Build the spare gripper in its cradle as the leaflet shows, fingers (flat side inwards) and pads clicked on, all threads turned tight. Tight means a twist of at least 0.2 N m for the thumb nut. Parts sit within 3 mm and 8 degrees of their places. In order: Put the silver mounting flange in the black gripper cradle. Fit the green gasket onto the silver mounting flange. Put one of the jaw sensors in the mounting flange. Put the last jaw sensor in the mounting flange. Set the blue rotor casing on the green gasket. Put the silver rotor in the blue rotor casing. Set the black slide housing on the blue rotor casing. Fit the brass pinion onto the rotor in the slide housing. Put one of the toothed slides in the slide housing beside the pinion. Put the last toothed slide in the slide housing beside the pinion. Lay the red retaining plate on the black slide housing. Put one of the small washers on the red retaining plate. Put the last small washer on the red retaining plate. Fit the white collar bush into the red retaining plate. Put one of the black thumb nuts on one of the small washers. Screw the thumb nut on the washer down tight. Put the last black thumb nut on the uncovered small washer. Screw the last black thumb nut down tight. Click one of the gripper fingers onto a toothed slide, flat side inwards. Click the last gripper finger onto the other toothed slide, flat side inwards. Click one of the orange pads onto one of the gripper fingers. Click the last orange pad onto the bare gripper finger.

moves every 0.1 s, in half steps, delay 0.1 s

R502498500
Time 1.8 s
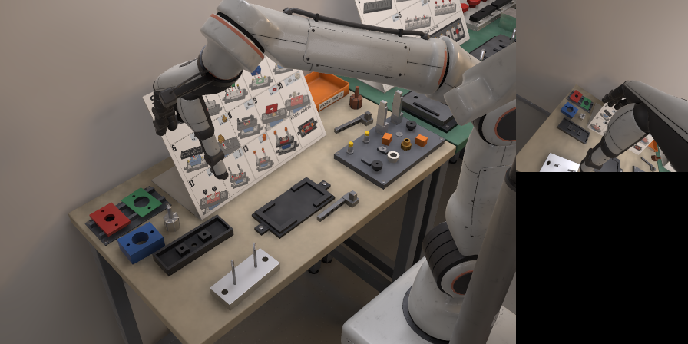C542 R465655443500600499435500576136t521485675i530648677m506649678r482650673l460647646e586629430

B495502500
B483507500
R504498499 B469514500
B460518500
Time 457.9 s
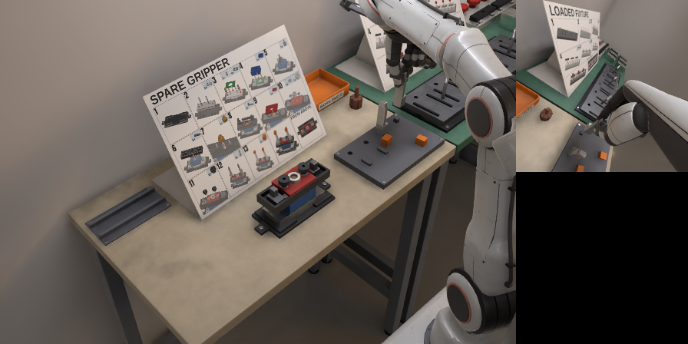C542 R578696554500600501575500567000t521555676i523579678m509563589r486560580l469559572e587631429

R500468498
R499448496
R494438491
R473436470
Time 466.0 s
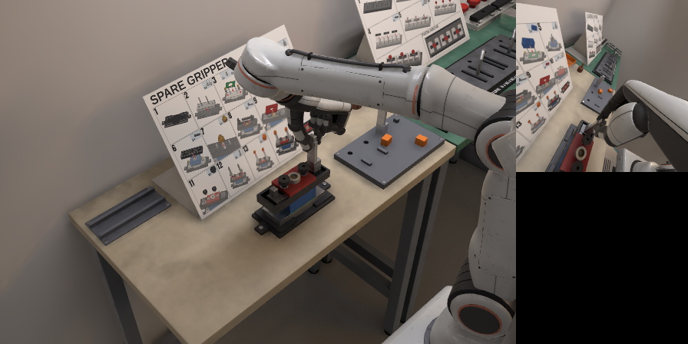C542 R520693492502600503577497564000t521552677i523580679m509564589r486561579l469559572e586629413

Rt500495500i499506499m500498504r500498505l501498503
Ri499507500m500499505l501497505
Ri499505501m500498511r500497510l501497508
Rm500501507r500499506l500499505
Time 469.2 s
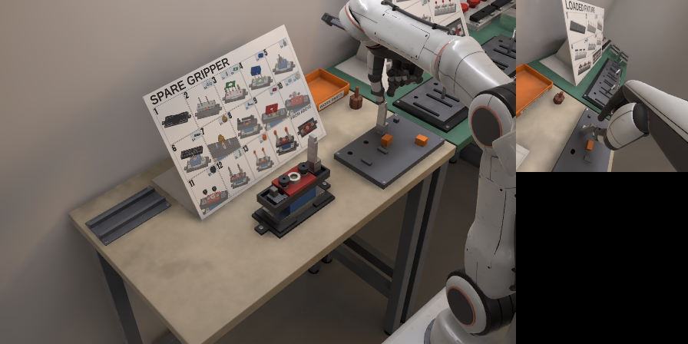C542 R567700543499600500575501566006t521547676i522587678m509561606r486557594l469555584e587630423

hold
hold
R500506500500498500500
R500514500
R500522500502498500500
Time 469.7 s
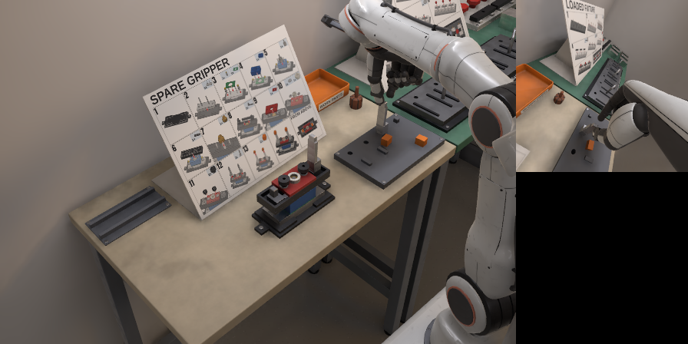C542 R567700543499600500575501566006t521547676i522587678m509561606r486557594l469555584e587630423

R500526500
R500524500
R500522500
R500516500
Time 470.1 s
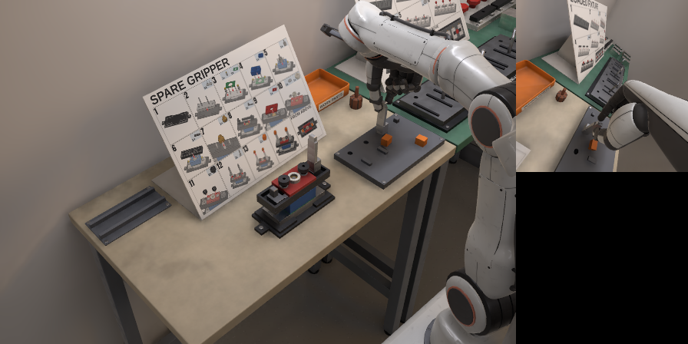C542 R567706544499600501574500567006t521547676i522587678m509561606r486557594l469555584e587630423

R500512498
R500508498
R500506498
hold
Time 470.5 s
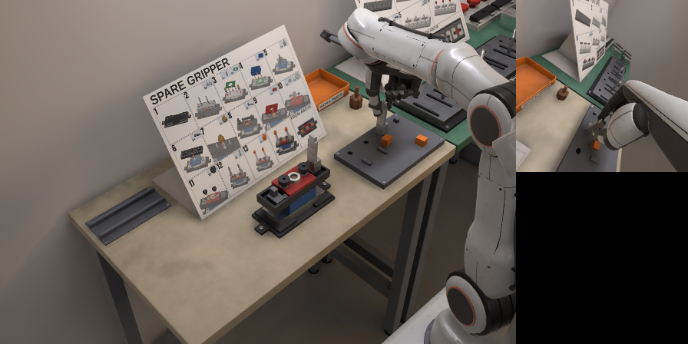C542 R567709544499600501574500567006t521547676i522587678m509561606r486557594l469555584e587630424

hold
hold
Rt500504500i500494500
hold
Rt500504500i501493499
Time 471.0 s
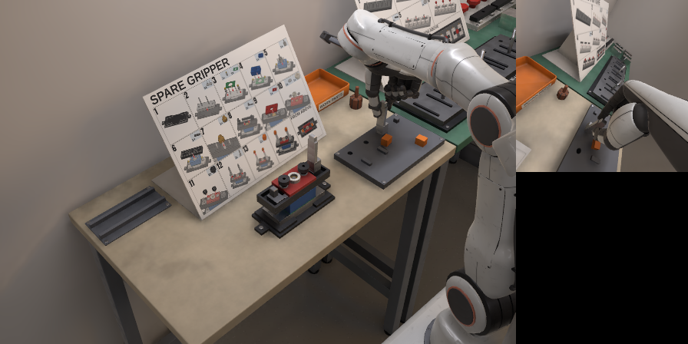C542 R567710544499600501574500567006t521547676i522587678m509561606r486557594l469555584e587630424

Rt500504500i501493499
Ri501494500
Rt500499500i500501500
Rt501508497i501493497m500500498r500500498l501501499
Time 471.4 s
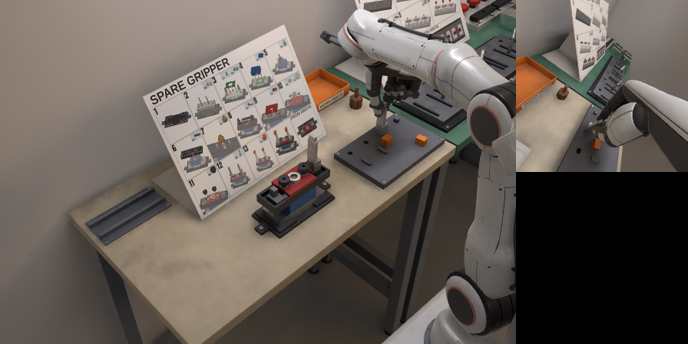C542 R567710544499600501574500567000t521551677i523579679m509561606r486557594l469555584e587630424

Rt502516494i503485493m500499495r500500496l501501496
Rt502522492i503479491r500500496
Rt502520493m500500495r500500496l501501496
Rm500500495r500500496l501501497
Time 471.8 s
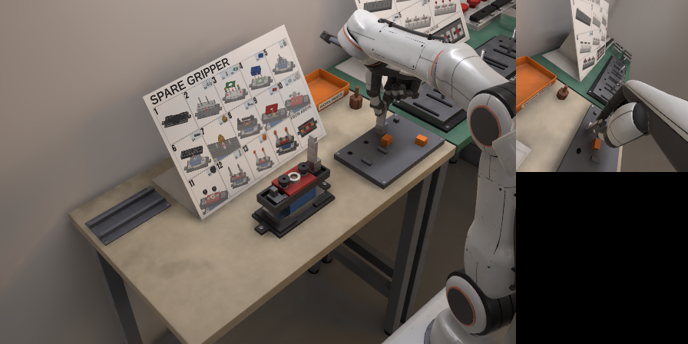C542 R567710544499600501574500567000t522553676i523577677m509561602r486557591l470556582e587630424

Rr500500496l501501497
Rm500500496r500501496l500501497
Rm500500496r500501496l500501497
hold
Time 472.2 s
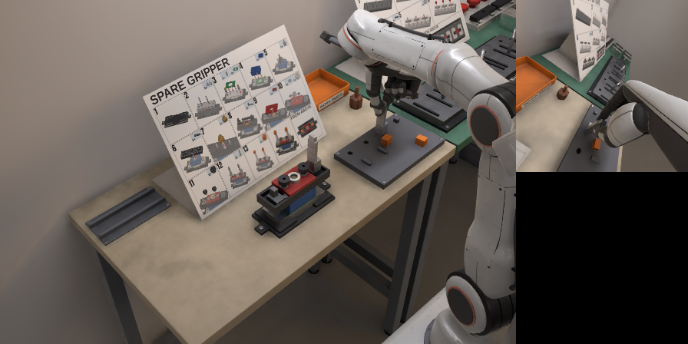C542 R567710544499600501574500567000t521553676i523577677m509561597r486557586l470557577e587630424

R502494498m500500496r499501496l500501497
R502488498
R500480500i503481492m500501497r499501497l500501498
R500472500
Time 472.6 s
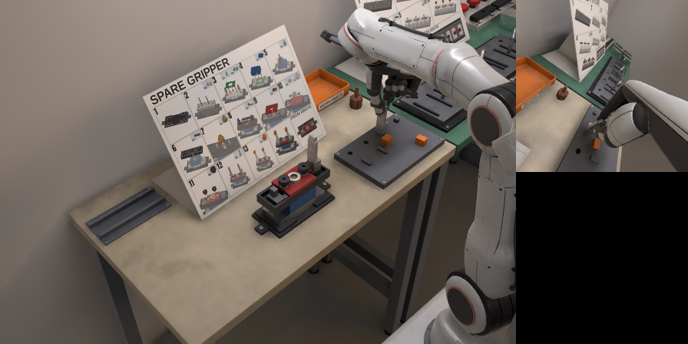C542 R567709544499600501574500567000t521553676i523577677m509562592r486559581l469559574e587630424

R500462498m500502498r500502499
R502456498
R502456498
R502464498
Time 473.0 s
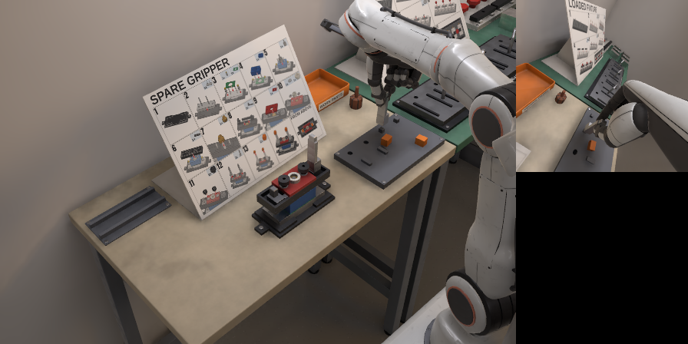C542 R567703544499600501574500567000t521553676i523577677m509563590r486560580l469559573e587630423

R500474498
hold
hold
hold
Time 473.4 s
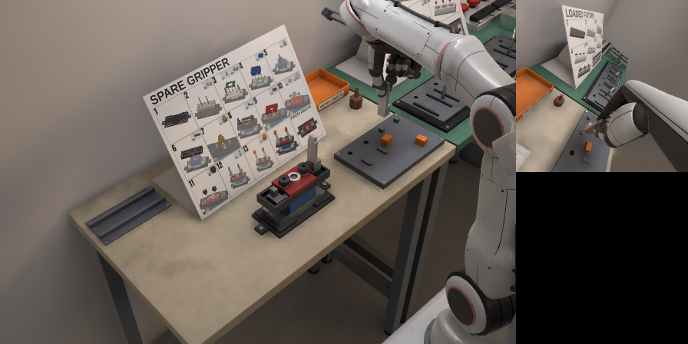C542 R567696543499600501574500567000t521553676i523577677m509564590r486560580l469559573e588630422

hold
R495496495500496500500
R488494489500490500500
R481492482500482500500
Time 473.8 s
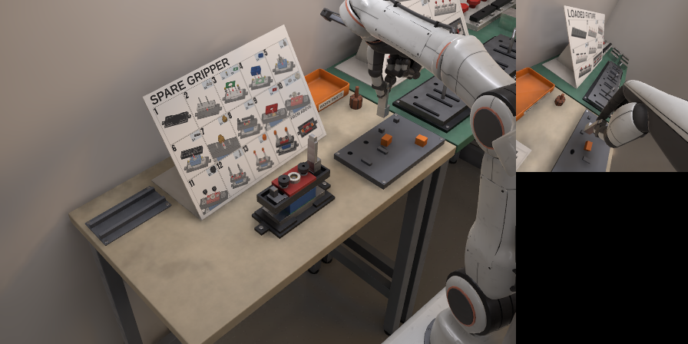C542 R566696543499600501572500569000t521553676i523577677m509564590r486560580l469559573e588630422

R474492477500476500500
R467488473502470500500
R462488468502466500500
R460486466500464500500
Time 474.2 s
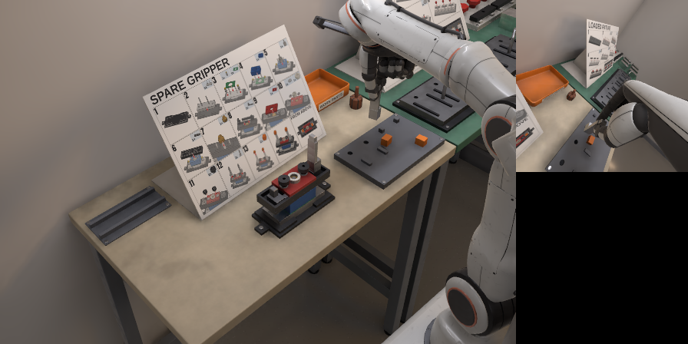C542 R560694538499600501558499582000t521553676i523577677m509564590r486560580l469559573e590629416

R458486465500462502500
R458488467500462502500
R458488465500462502500
R458486465500464502500
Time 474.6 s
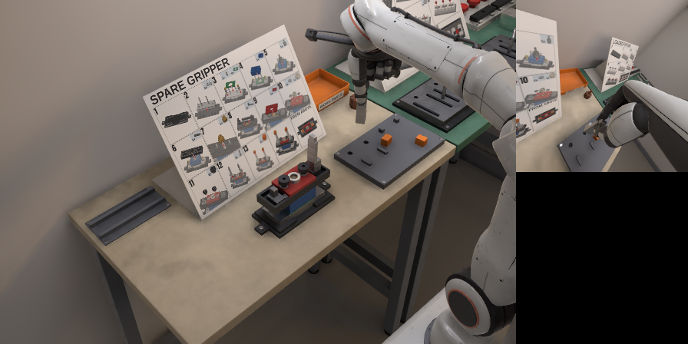C542 R550692531500600501532499595000t521553676i523577677m509564590r486560580l469559573e594629408

R458486465500464502500
R456486467500462502500
R458488467500462502500
R460488468500462502500
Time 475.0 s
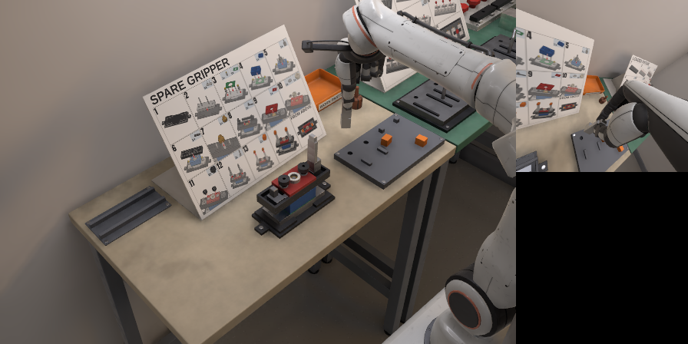C542 R540689523500600501504499600000t521553676i523577677m509564590r486560580l469559573e597629402

R458486465500462502500
R458486465500462502500
R458488467500464502500
R458488467500464502500
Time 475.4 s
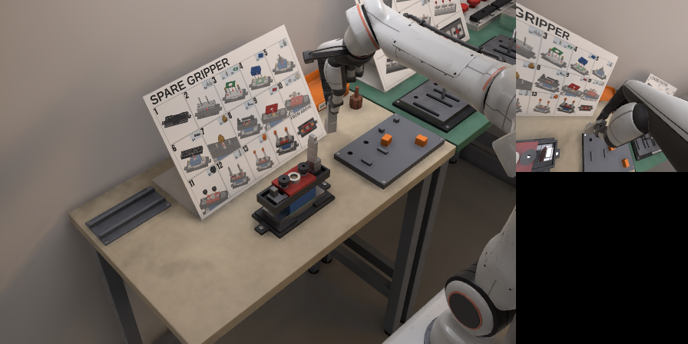C542 R531687516500600502476499597000t521553676i523577677m509564590r486560580l469559573e600629399

R458486467500462502500
R462486468497462504500
R463486468497462504500
R467486469500462502500
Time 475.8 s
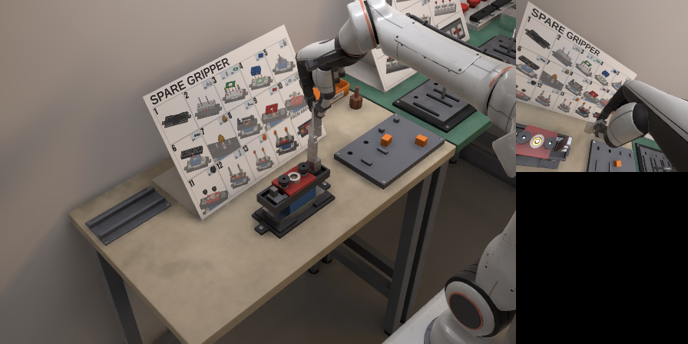C542 R522684509500600501449499586000t521553676i523577677m509564590r486560580l469559573e601630398

R471484470500462502500
R473484470498462502500t503520493m500500499r499501499l500500499
R477486471498464502500
R479484471498462502500
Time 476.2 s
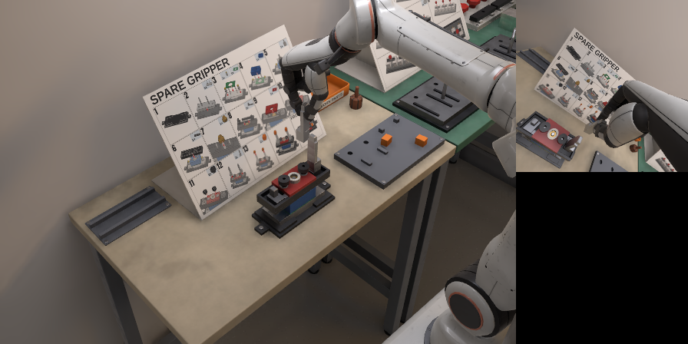C542 R515681502500600502427499568000t521553676i523577677m509564589r486561580l469559572e601630398

R483482474498462502500
R485484475498464502500
R487484475498464502500
R489484473498462502500
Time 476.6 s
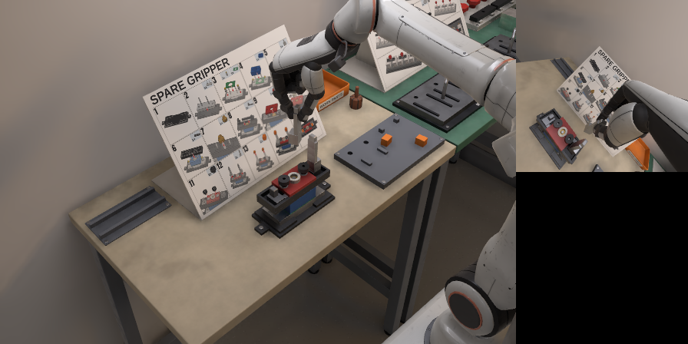C542 R512678497500600502412499548000t521553676i523577677m509564589r485561579l469559572e599629400

R489482473498462502500
R489484475496462499500
R489484475496462499500
R487484475498462500500
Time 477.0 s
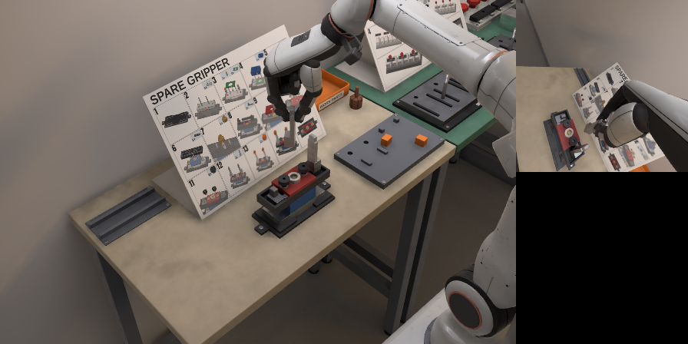C542 R508675491500600502402499517000t521553676i523577677m509564589r485561579l469559572e597629403

R489482473498462500500
R489482475496462499500
R489482475496462499500
R487484475498464500500
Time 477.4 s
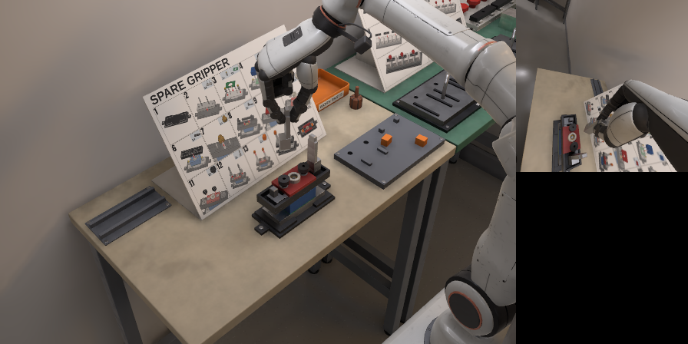C542 R505671485499600502401500488000t521553676i523577677m509564589r485561579l469559572e594629408

R487484473498462500500
R489484473496462499500
R489484475496464499500
R487484473498462500500
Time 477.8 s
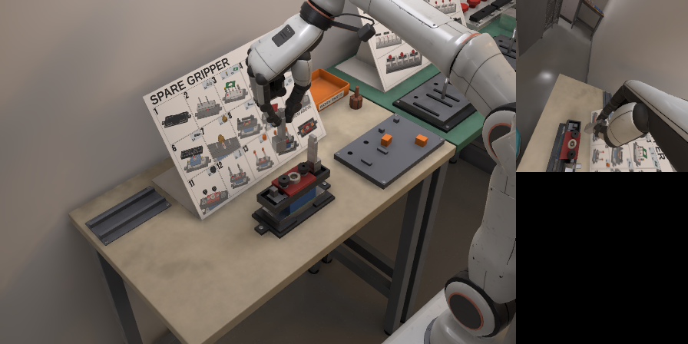C542 R503668479499600502408500461000t521553676i523577677m509564589r485561579l469559572e590629414

R489488473498464498500
R490514478498468498500
R491546482496474499500
R496566491496484499500
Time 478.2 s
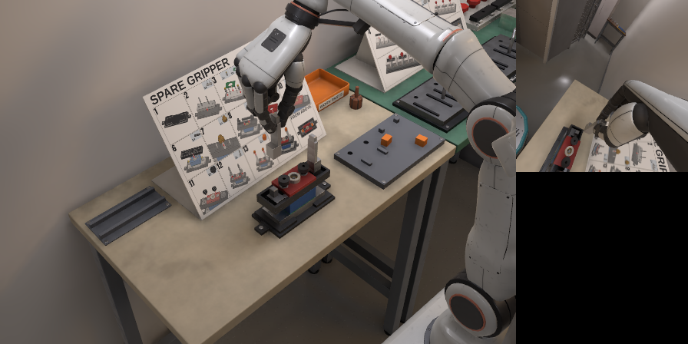C542 R500667474499600502420501441000t521553676i523577677m509564589r485561579l469559572e586630419

R500568498
R502558498
R502546498
R502532500
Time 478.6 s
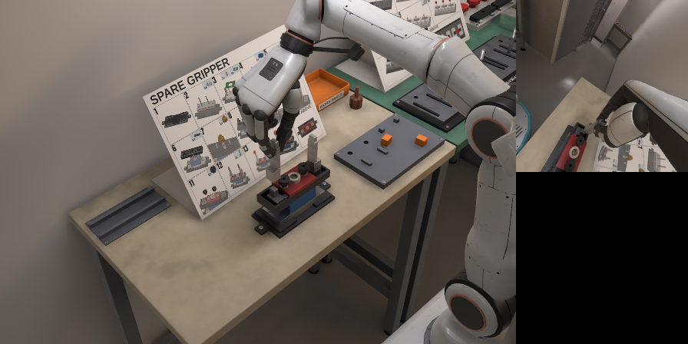C542 R499683473500600501424500435000t521553676i523577677m509564589r485561579l469559572e585630419

R502518500
R502508498
R502500498
hold
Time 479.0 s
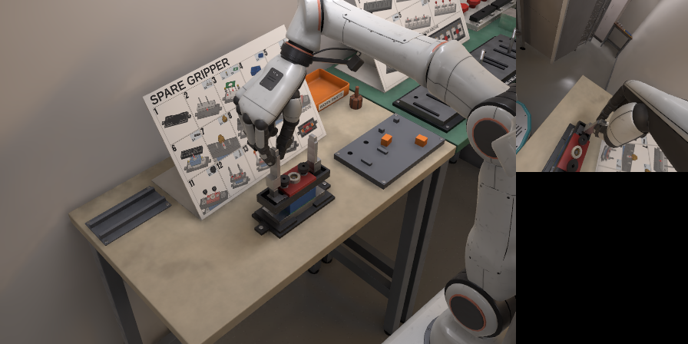C542 R499687473499600500424500435000t521553676i523577677m509564589r485561579l469559572e586630419

Rt504520493
hold
hold
R502498500
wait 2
R504500499500498500500
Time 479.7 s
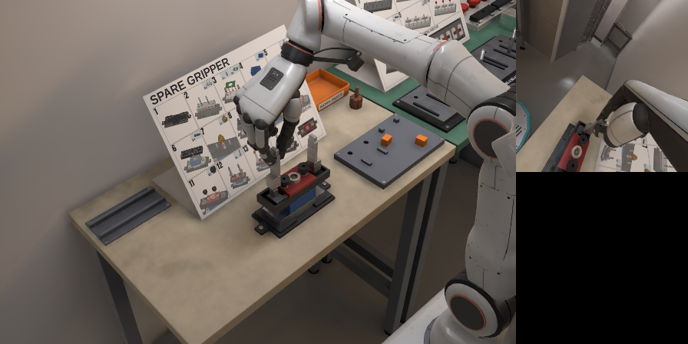C542 R499687473499600501424500435000t522553676i523577677m509564589r485561579l469559572e586630419

R506504499500496502500
R504506499
R502504498
R502504498
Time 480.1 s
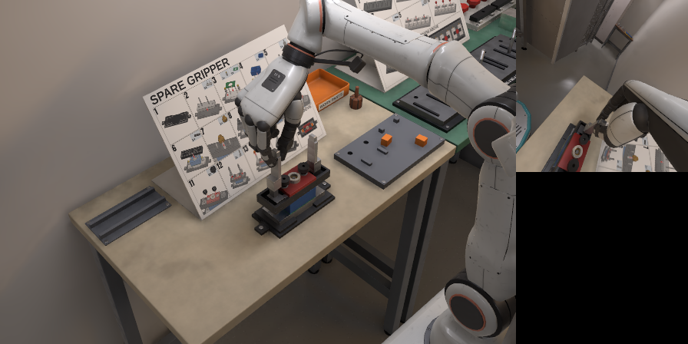C542 R500688473498600500425499434000t522553676i523577677m509564589r485561579l469559572e586630419

R502504498
R502504498
R502502500
R502504500
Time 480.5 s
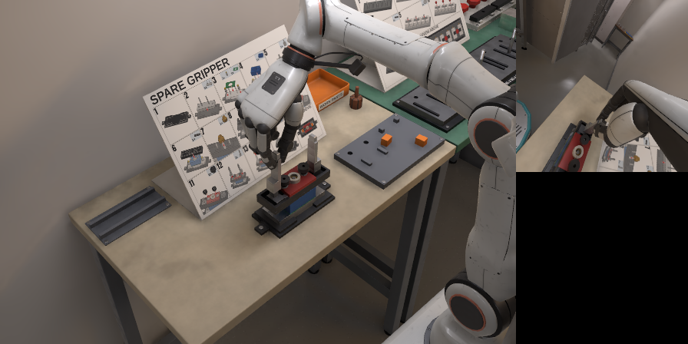C542 R500689473498600500425499434000t522553676i523577677m509564589r485561579l469559572e586629418

R502506500
R502508498
R502508498
R502510500
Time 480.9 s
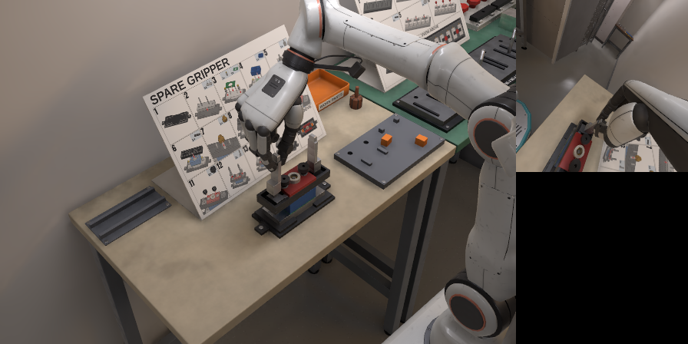C542 R500691473499600500425499434000t522553676i523577677m509564589r485561579l469559572e586629418

R502510500
R502508500
R502504498
R502504498
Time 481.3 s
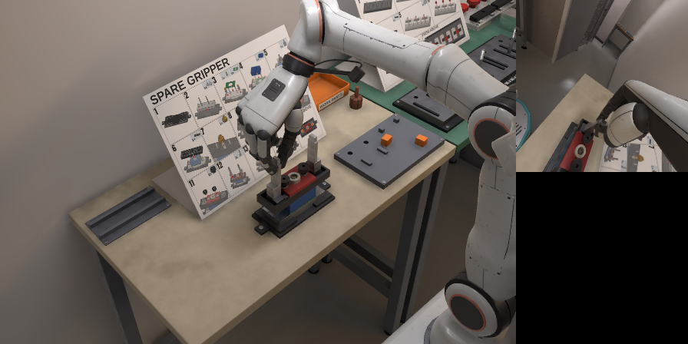C542 R500693473498600500425499434000t522553676i523577677m509564589r485561579l469559572e586629418

hold
R502502500
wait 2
Rt504524492i504478491
R502506500t505527490i505474489
R502508500t505528489i505474488
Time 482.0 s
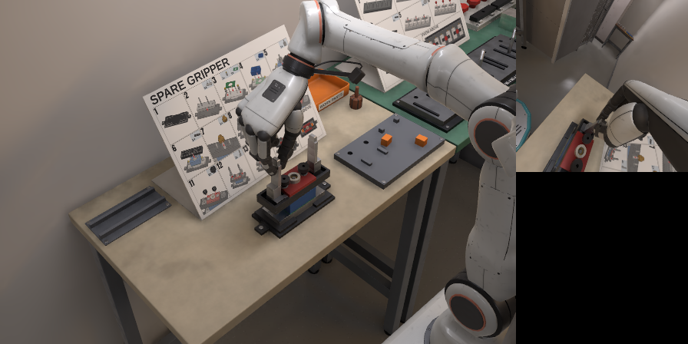C542 R500693473498600500425499434000t522553676i523577677m509564589r485561579l469559572e586629418

R502512500i505473488
R502514500
R502518500
R502520498
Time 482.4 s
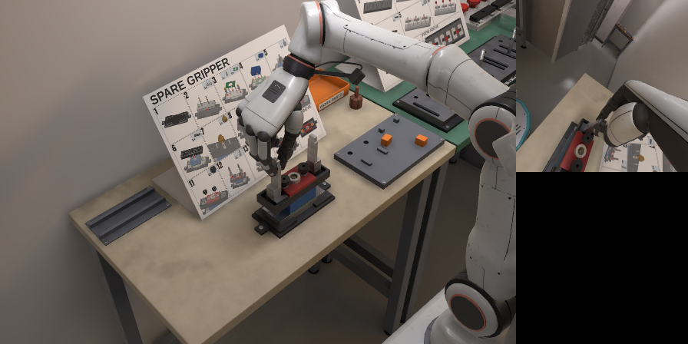C542 R500694473498600500425499434000t522554676i524577677m509564589r485561579l469559572e586629418

R502498500500500500500t502527489
R502498498
hold
R502500498
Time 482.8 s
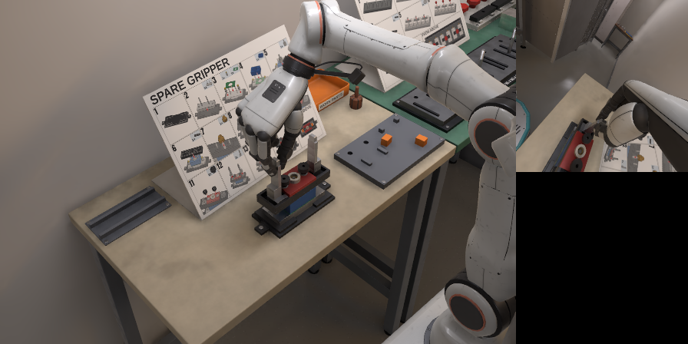C542 R500693473498600501425499434000t522554676i525577678m509564589r485561579l469559572e586630418

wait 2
R502498498498498498500
R502494498
R502494500498500498500
hold
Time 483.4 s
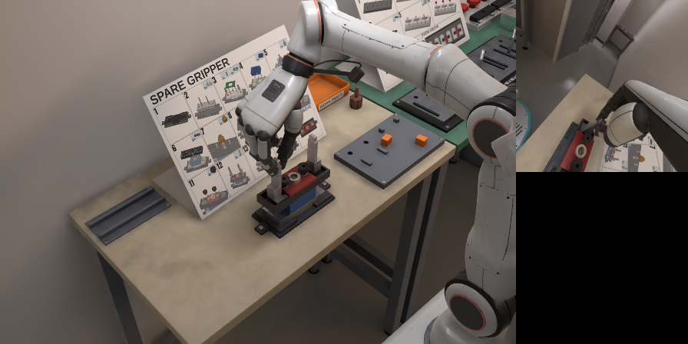C542 R500693473499600500425499434000t522554676i525577678m509564589r485561579l469559572e586630419

hold
hold
hold
R502498498
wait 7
Rt502519493i502480492
Rt500506498i500494498
Rt500499500i500501500r501500500l499500500
Rt500499500i501501500
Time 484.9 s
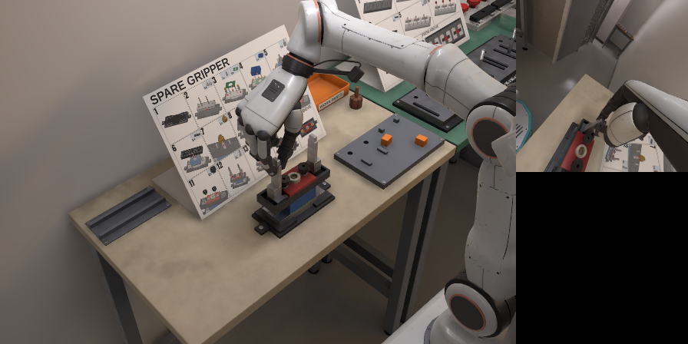C542 R500693473499600499425499434000t522553676i523578678m509564589r485561579l469559572e585630419

Rt501499500i501502500
Rt500498500i500502500
Rt501496500i500504500r499500500l501500500
hold
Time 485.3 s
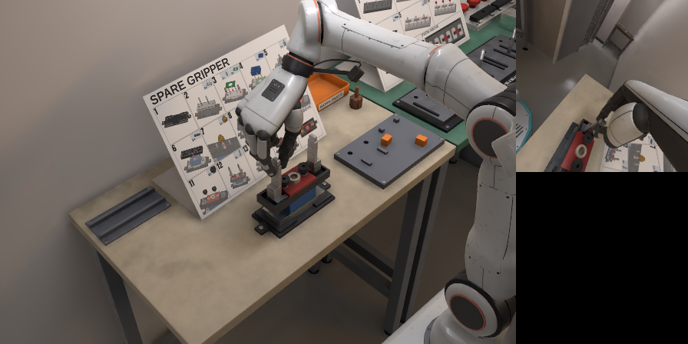C542 R500693473499600499425499434000t522551676i524580678m509564589r486561579l467559572e585630419

R502500500t500498500i499503500m500500503r500498503l502498503
Ri498503500m500498510r500497509l501499504
Rt499499500m500499507r500499507l502497508
Rm500496507r500499504l501499504
